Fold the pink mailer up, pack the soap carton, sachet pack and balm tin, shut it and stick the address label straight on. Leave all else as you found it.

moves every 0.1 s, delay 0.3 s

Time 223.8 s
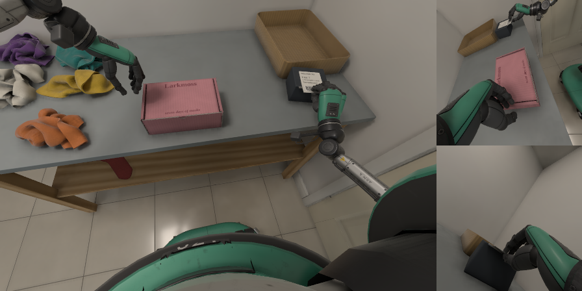C560 R585607364508542590503409542000t515541624i521553625m504554625r487552622l472550609e608581235 L441590345490598482415482450015t515468624i521438626m504438626r488437622l473435609e393537266

R500472494
R499462489
R498456487t501511496m500495498
R496452486500499500500
R492452486499497501500e510482485
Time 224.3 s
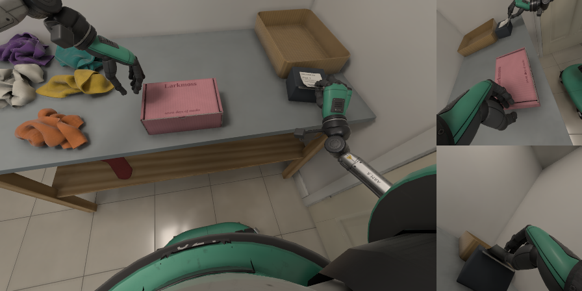C560 R585597361508543590504410543000t515543624i521554625m504554625r488548621l472550609e610578231 L441590345490598482415482450015t515468624i521438626m504438626r488437622l473435609e393537266

R478463489497491502500e514479493
R463477492495485504500e515479503
R456490496494483504500e514483512
R454497500493482504500e512486519
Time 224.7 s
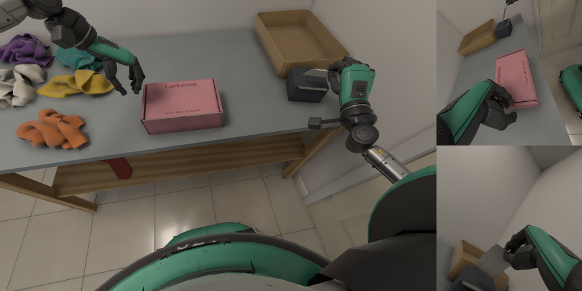C560 R580578356502545589502411545000t515543624i521554625m504553625r488548621l472550609e614571225 L441590345490598482415482450015t515468624i521438626m504438626r488437622l473435609e393537266

R453501501493481505500e510488523
R453501501493480505500e509488527
R453501501493480505500e507489530
R453501502493481505500
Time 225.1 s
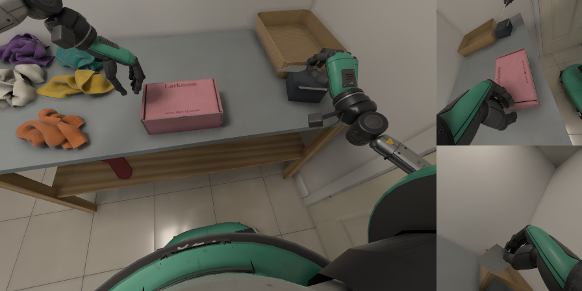C560 R559576355475553581495416553000t515543624i521554625m504553625r488548621l472550609e620565232 L441590345490598482415482450015t515468624i521438626m504438626r488437622l473435609e393537266

R453501502492481505500 L500499500
R453502502492481505500
R453502502493481504500
R453502502493481504500
